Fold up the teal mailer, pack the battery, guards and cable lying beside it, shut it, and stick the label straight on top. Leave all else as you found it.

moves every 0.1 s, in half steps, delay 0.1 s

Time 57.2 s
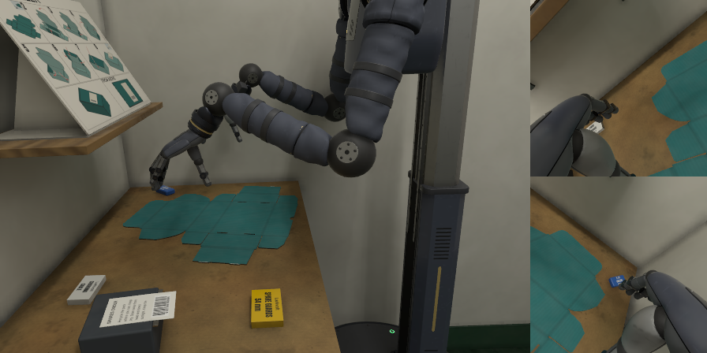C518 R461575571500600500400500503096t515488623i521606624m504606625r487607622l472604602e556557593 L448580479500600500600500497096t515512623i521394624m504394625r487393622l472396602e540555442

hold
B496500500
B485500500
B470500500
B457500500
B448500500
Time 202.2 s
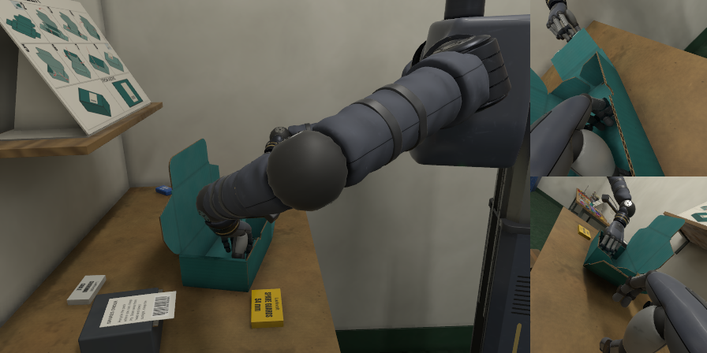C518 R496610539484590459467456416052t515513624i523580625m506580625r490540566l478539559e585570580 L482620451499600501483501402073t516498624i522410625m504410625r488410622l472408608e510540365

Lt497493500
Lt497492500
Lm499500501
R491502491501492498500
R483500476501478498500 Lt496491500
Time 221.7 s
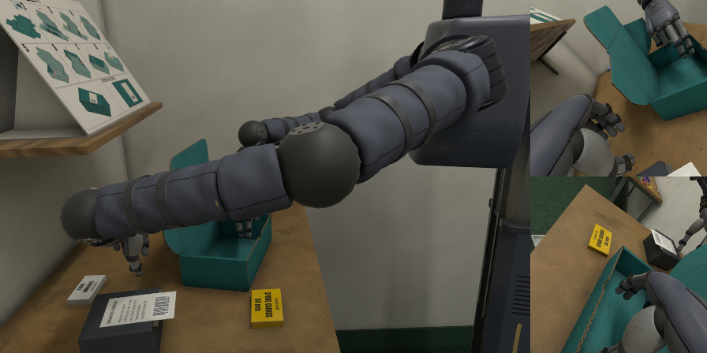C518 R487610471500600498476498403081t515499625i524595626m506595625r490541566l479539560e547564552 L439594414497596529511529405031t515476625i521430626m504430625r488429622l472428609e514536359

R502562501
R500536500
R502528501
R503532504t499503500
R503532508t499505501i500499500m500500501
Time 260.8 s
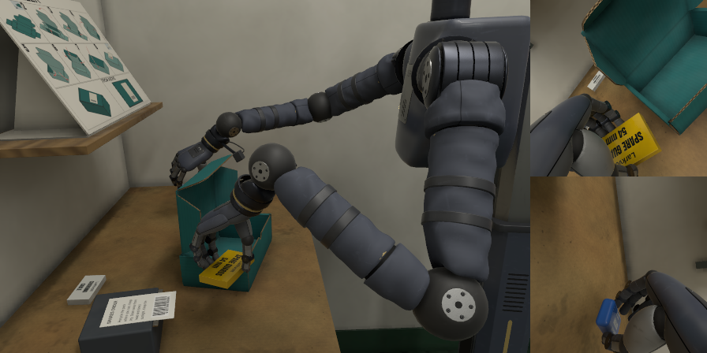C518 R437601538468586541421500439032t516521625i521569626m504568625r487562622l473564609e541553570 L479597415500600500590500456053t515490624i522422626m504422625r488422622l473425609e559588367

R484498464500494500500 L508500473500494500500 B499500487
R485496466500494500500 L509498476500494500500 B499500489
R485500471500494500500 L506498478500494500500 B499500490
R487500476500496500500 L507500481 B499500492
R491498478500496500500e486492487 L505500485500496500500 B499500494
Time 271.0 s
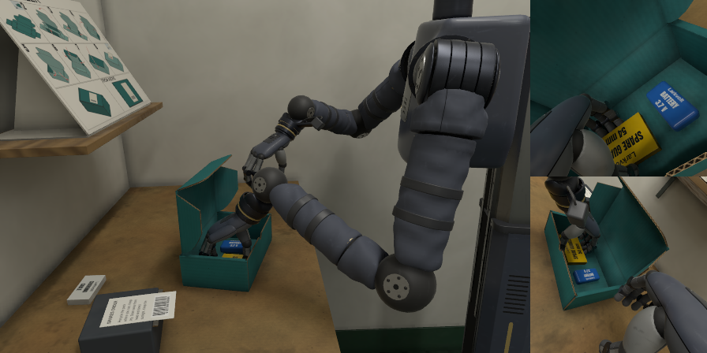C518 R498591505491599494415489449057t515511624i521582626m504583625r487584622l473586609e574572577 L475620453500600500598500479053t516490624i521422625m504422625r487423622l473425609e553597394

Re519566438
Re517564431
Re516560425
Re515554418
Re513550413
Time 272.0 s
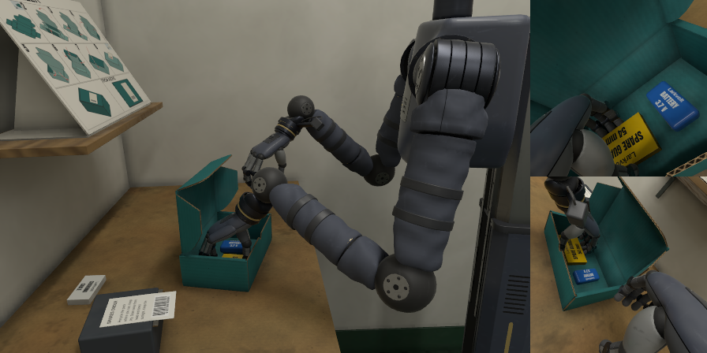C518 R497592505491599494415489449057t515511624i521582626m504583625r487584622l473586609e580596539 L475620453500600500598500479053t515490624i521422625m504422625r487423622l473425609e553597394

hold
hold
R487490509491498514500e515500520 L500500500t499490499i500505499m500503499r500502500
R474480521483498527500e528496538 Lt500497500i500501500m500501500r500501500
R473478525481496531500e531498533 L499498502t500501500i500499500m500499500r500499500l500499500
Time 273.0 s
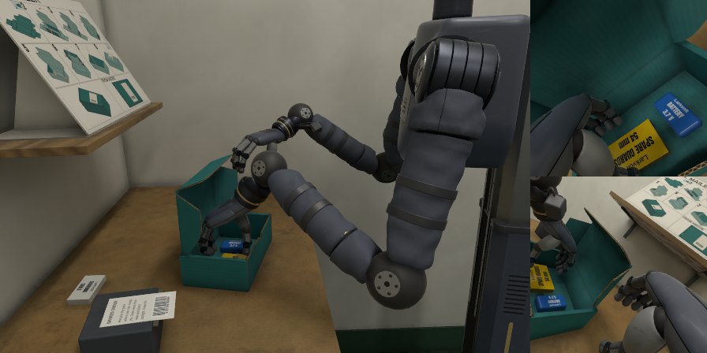C518 R485583511457585469432447449057t515511624i521583626m504583625r487584622l473586609e588596545 L475606453500600501598500479067t515497624i521415626m504415625r487414622l473416609e548596396

R445474503483492525500 L541430475498512499500t500502500m500493500
R431470491488494521500 L563456452500524500500
R424472477494498513500 L549478421500530500500l499498499
R429474473e432478503 L520488403501534498500
R455486483500500500500e459480516 L498494415501530498500
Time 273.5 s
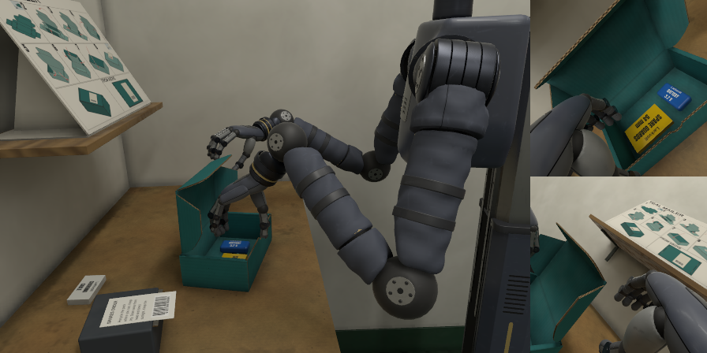C518 R467575507446574460443433452057t515511624i521583626m504583625r487584622l473586609e574593544 L485594437500600500591500458075t515499624i521409625m504408625r487408622l472407608e552592380

L491498436500522500500l500499500
R501500503 L489500444498518499500
L486500442500518500500
L459500434501520503500
L433500432501520503500e475472468
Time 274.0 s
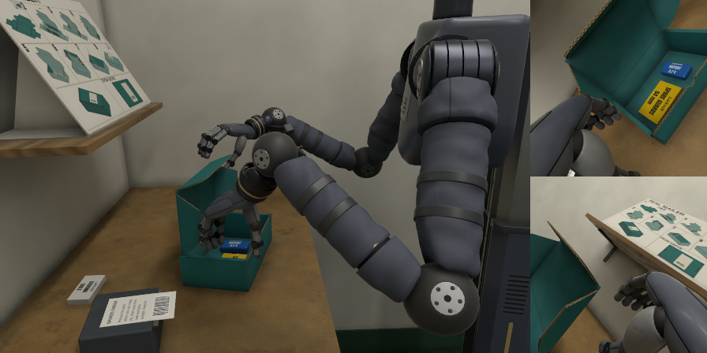C518 R465574507446574460443433452057t515511624i521583626m504583625r487584622l473586609e572592546 L478593418499600500579501439075t515499624i521409625m504408625r487407622l472406608e555585365

L428500457501514503500e460482490
L434498489500506504500e456492508
L441498503
L442498506500498504500
L443498504500498504500
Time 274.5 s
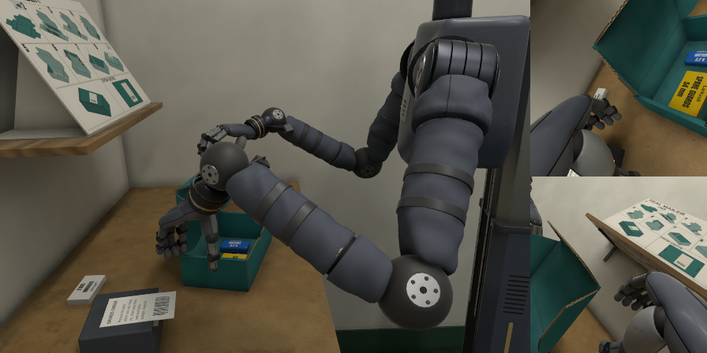C518 R465575507446574460443433452057t515511624i521583626m504583625r487584622l473586609e572592546 L462593415497600501576503436075t515499624i521409625m504408625r487407622l472406608e543581366

L441500503500500504500
L440498505500500504500
L442498506500500504500
L445502505502498505500
L445506505503496504500
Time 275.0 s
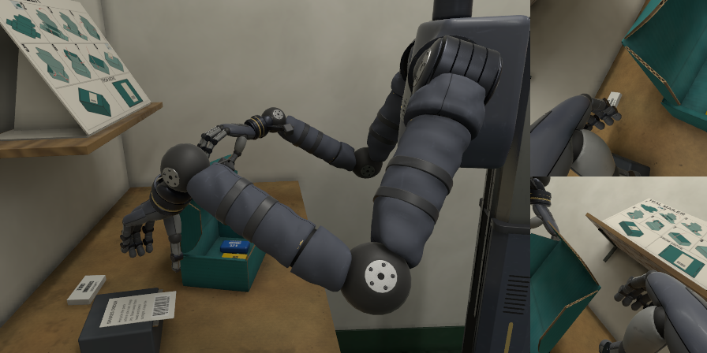C518 R465575507447574460443433452057t515511624i521583626m504583625r487584622l473586609e572592546 L445593416493600502577506436075t515499624i521409625m504408625r487407622l472406608e532579371

L444506506503496504500
L441506507503494504500
L426516511505488504500
L408526516508482506500
L402534520508480506500
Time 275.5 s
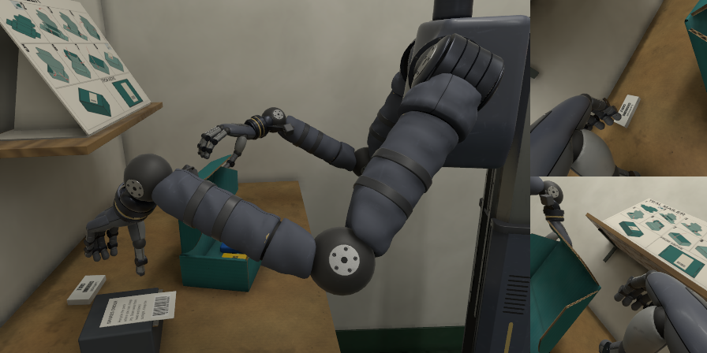C518 R465574507446574460443433452057t515511624i521583626m504583625r487584622l473586609e572592546 L426597419490599505582511444075t515499624i521409625m504408625r487407622l472406608e521576381

L403536522508478506500
L409534523508476506500
L419530526509474504500
L448524530511470501500
L475518534510466498500
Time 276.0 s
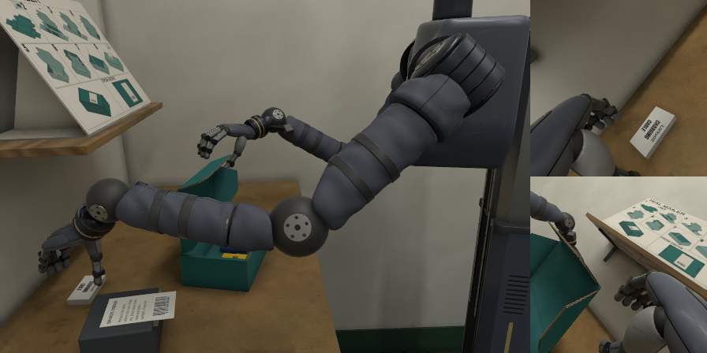C518 R465575507447574460443433452057t515511624i521583626m504583625r487584622l473586609e572592546 L403606426486598511592517465075t515499624i521409625m504408625r487407622l472406608e509570398

L490514535509464495500
L496510536510466494500
L498510537510466494500
L497510534510468494500
L499506521506480496500
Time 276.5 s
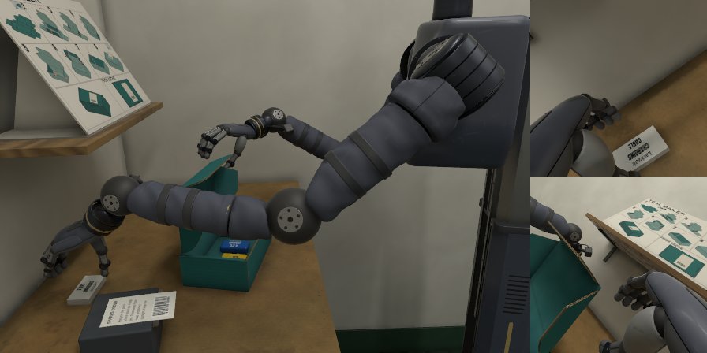C518 R465575507447574460443433452057t515511624i521583626m504583625r487584622l473586609e572592546 L402609436488598516599513498075t515499624i521409625m504408625r487407622l472406608e509572408

hold
hold
hold
hold
hold
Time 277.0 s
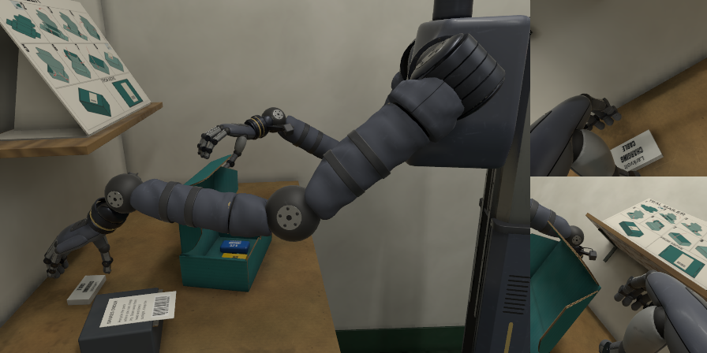C518 R465575507447574460443433452057t515511624i521583626m504583625r487584622l473586609e572592546 L402610437488598517599512501075t515499624i521409625m504408625r487407622l472406608e509572409

R501500503
hold
R502500501 L500500500
hold
hold
L499518502499502493500t500495500i500504500m500504500r500503500l500504501
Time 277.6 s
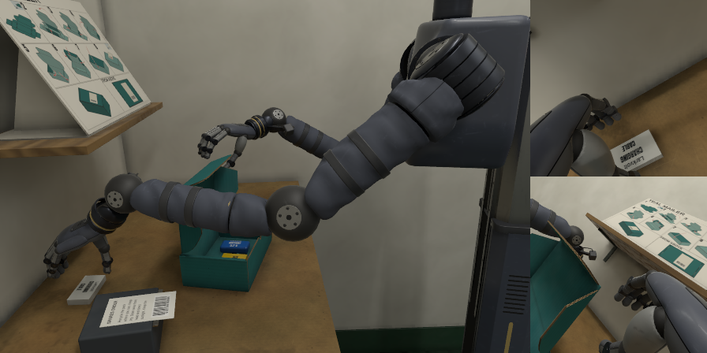C518 R465575507447574460443433452057t515511624i521583626m504583625r487584622l473586609e573592546 L402610437488598517599512501075t515499624i521409625m504408625r487407622l472406608e509572409

L497538501497502488500t500494500i500505500m500505500r500504500
L495542502496502485500t500494500i500505500m500505500l500504501
L496538500496500485500t500495500i500505500m500505500r500504500l500507501
L498526499498500490500t500495500i500505500m500505500r500504500
L500518500t499495500i500505500m500505500r500504500l500505500
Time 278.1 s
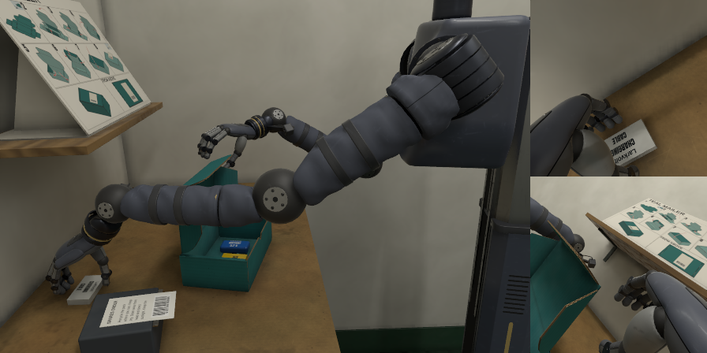C518 R465575507447574460443433452057t515511624i521583626m504583625r487584622l473586609e573592546 L401620437500599514600500500059t516490624i521417625m504416625r487413622l473416610e503564413

Lt499495500i500505500m500505500r500504500l500504500
Lt500496500i500505500m500505500r500505500l500504500
Lt500496500i500505500m500505500r500505500l500504500
Lt500496500i500505500m500505500r500505500l500504500
Lt500496500i500505500m500505500r500505500l500504500
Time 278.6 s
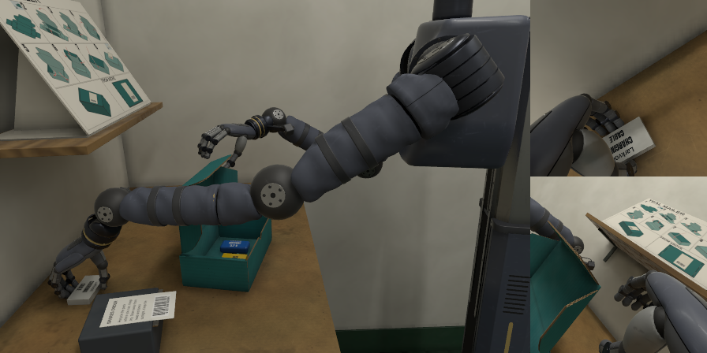C518 R465575507447574460443433452057t515511624i521583626m504583625r487584622l473586609e573592546 L401620437500599514600500499045t515484624i521424625m504423625r487420622l473422609e503564414

Lt500496500i500505500m500505500r500505500l500504500
Lt500501500i499500500m500505500r500506500l500504500
Lt500498500i500501500m499500500r500508500l500505500
L503490499500500504500t501492499i500504499
L503476499502500510500t501486498i500507499m500500499r500502499
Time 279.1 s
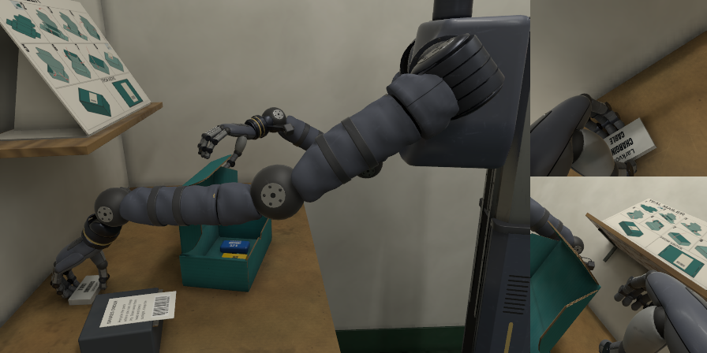C518 R465575507447574460443433452057t515511624i521583626m504583625r487584622l473586609e573592546 L401619437498599514600502499042t516483624i521427625m503426625r487429622l473429609e504565413

L503458499504500520500t500485498m501502499r501503499
L505446498507500528500i500508499m501504500l500501500
L505462498506500520500m500504500r501502499
Lr500502499
hold
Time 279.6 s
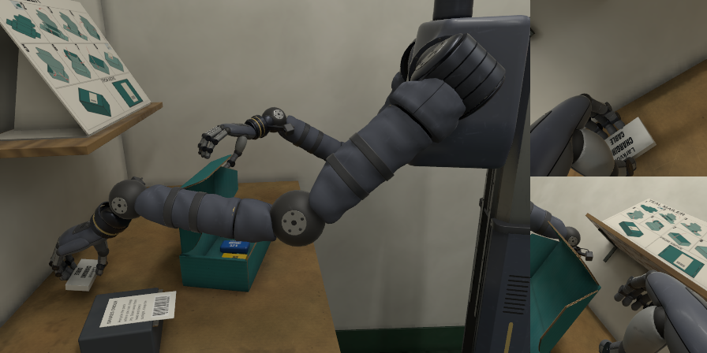C518 R465574507447574460443433452057t515511624i521583626m504583625r487584622l473586609e573592546 L402610437483597518598517500040t515482624i521427626m504427625r488429621l473430609e511574408

Lr500501500
L501498498498502499500
L505490485495514502500
L507484468491528505500
L506482459489534504500
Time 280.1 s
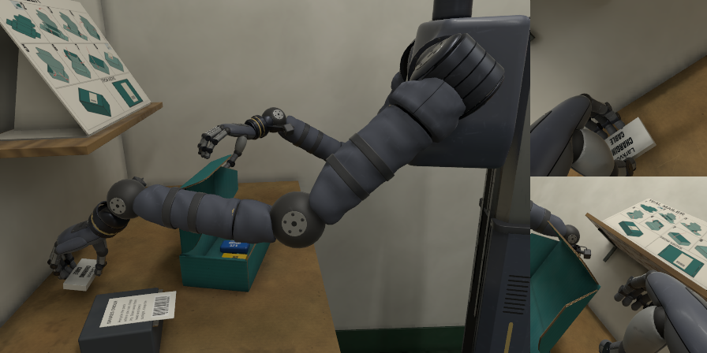C518 R465575507447574460443433452057t515511624i521583626m504583625r487584622l473586609e573592546 L402609434483597516598518489040t515482624i521427626m504427625r488428622l473430609e511573404

L506480461488534503500
L512478461488534503500
L523478465488534503500
L537478473491526500500
L546478482495518497500
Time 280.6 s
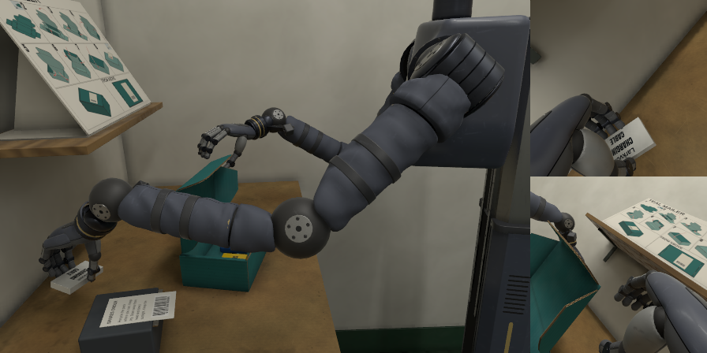C518 R465575507447574460443433452057t515511624i521583626m504583625r487584622l473586609e573592546 L407603424485598509589518458040t515482624i521427626m504427625r488428622l473430609e512572392

L551480487495514497500
L553478487495514497500
L553478487495512497500
L554478488495512496500
L554480488495512496500
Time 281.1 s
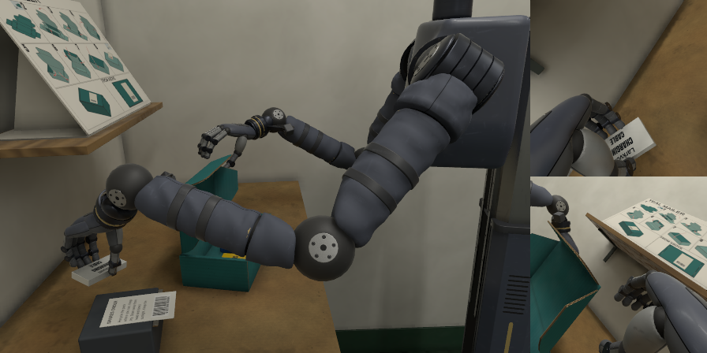C518 R465575507447574460443433452057t515511624i521583626m504583625r487584622l473586609e573592546 L424597420488599506583513445040t515482624i521427626m504427625r488428622l473430609e520575382

L554480488495512496500
L555482491495510496500
L557484492495510496500e530508474
L560488491497510496500
L560488491497508496500
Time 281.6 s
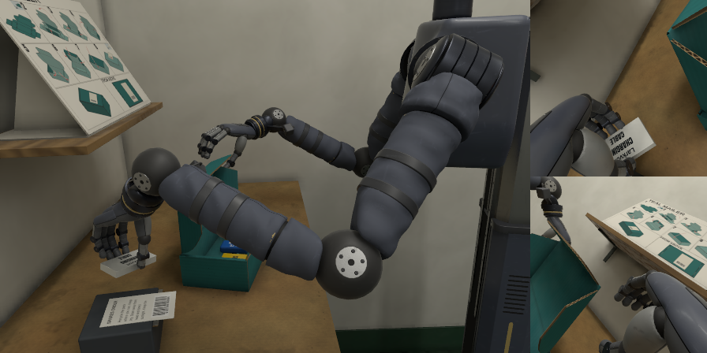C518 R465575507447574460443433452057t515511624i521583626m504583625r487584622l473586609e573592546 L440593417491600503577508437040t515482624i521427626m504427625r488428622l473430609e528577374

L557492492497506496500
L558496494498504495500
L560500495
L560498495500502496500
L561500493498502495500
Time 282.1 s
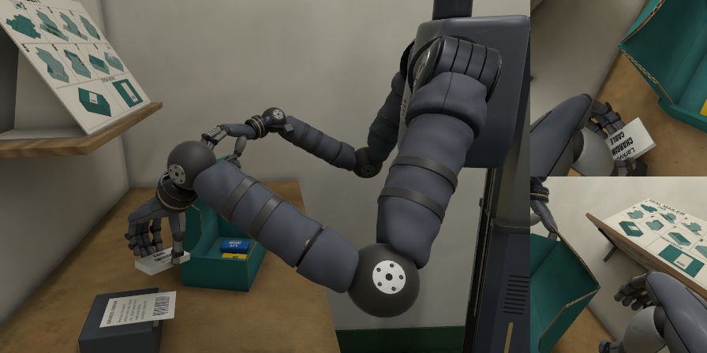C518 R465575507447574460443433452057t515511624i521583626m504583625r487584622l473586609e573592546 L455592415494600501576505435040t515482624i521427626m504427625r488428622l473430609e538579366

L559500493498502495500
L560502495500502496500
L563502499500500496500e544510488
L575502518501492494500
L586504543502484492500
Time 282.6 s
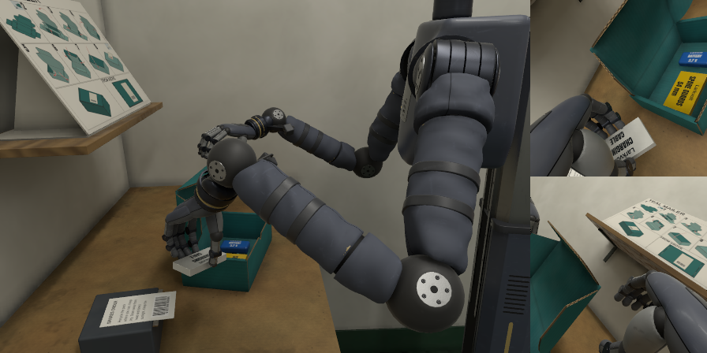C518 R465575507447574460443433452057t515511624i521583626m504583625r487584622l473586609e573592546 L473592416499600501577502436040t515482624i521427626m504427625r488428622l473430609e550581362

L565506569503476495500
L536506588504468495500
L518504597506464496500
L510508596507464495500e479542594
L491512589509468495500
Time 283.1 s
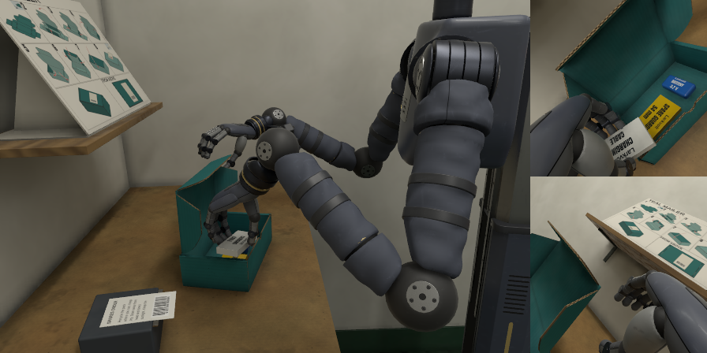C518 R465575507447574460443433452057t515511624i521583626m504583625r487584622l473586609e573592546 L483595441503600507593500464040t515482624i521427626m504427625r488428622l473430609e550591378

L470520577511472496500
L461536559510478498500
L464552543507484499500
L478568523
L490576506502498501500
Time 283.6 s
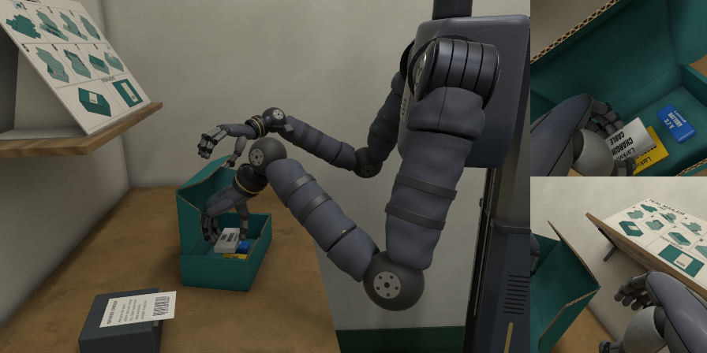C518 R465575507447574460443433452057t515511624i521583626m504583625r487584622l473586609e573592546 L475606454503599513598500479040t515482624i521427626m504427625r488428622l473430609e549596393

L498560499
L501536498500500500500
L501522498
L501514498
hold
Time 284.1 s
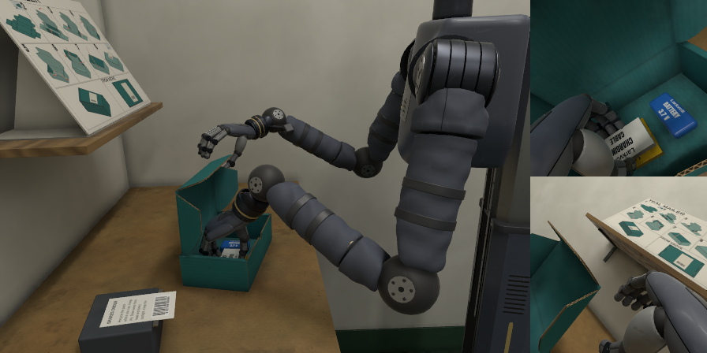C518 R465575507447574460443433452057t515511624i521583626m504583625r487584622l473586609e573592546 L475616454503599514598500479040t515482624i521427626m504427625r488428622l473430609e554597392

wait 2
Lt501490499i500506499r500501500
Lt500497500i500502500m500501500
Lt500501500i500499500m500499500r500499500l500499500
Lt500502500i500498500m500498500r500497500l500497500
Lt500503500i500497500m500496500r500496500l500496500
Lt500504500i500496500m500495500r500495500l500495500
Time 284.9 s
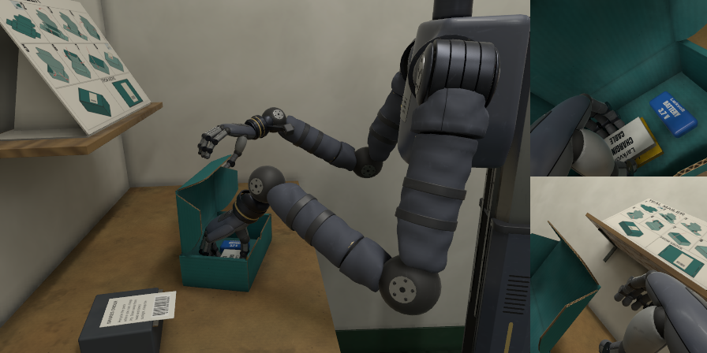C518 R465575507447574460443433452057t515511624i521583626m504583625r487584622l473586609e573592546 L475616454503599513598500479045t515485625i521424626m504425625r488425622l473427609e554597392

Lt500506500i500491500m500491500r500490500l500489500
Li500493500l500490500
Lm500496500
Lt500501500l500496500
hold
L500498500
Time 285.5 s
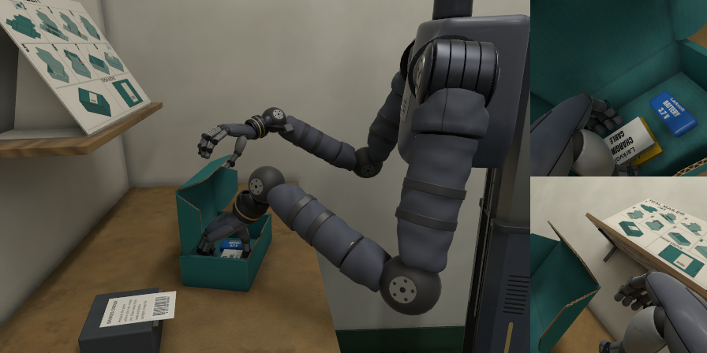C518 R465575507447574460443433452057t515511624i521583626m504583625r487584622l473586609e573592546 L475616454503599514598500479059t515491625i521416626m504416625r488416622l473414610e554597392

L500490500
L500458500
L501426498
L515416492495504502500
L534424481489512504500
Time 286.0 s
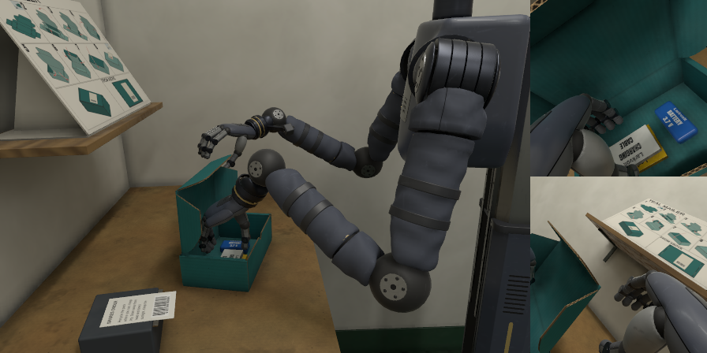C518 R465575507447574460443433452057t515511624i521583626m504583625r487584622l473586609e573592546 L476603453502599512597500478059t515491625i521416626m504416625r488416622l473414610e549595393

L552444465485520504500
L558464452482526505500
L536484439486532502500
L507496430493536501500
L491500427498538499500
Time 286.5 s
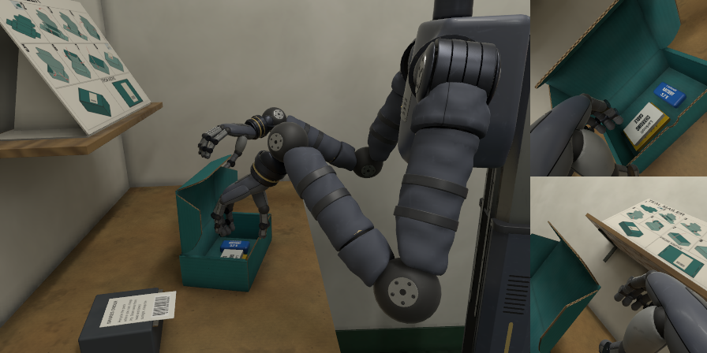C518 R465575507447574459443433452057t515511624i521583626m504583625r487584622l473586609e573592546 L486594438500600500588500453059t515491625i521416626m504416625r488416622l473414610e550590376

L486500427500538500500
L485498429502536501500
L484498432504536502500
L478492443510534507500
L473486454516528512500
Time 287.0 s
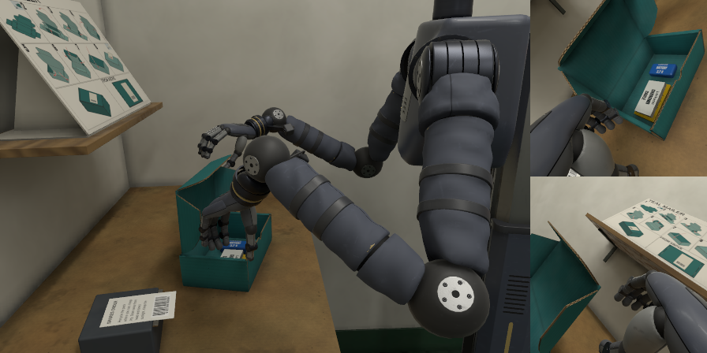C518 R465575507447574460443433452057t515511624i521583626m504583625r487584622l473586609e573592546 L481593420497600504567504426059t515491625i521416626m504416625r488416622l473414610e555579358

L469482467521522517500e517498493
L467480480524518518500
L467480491528514520500
L466478497530510521500
L467478500530508521500
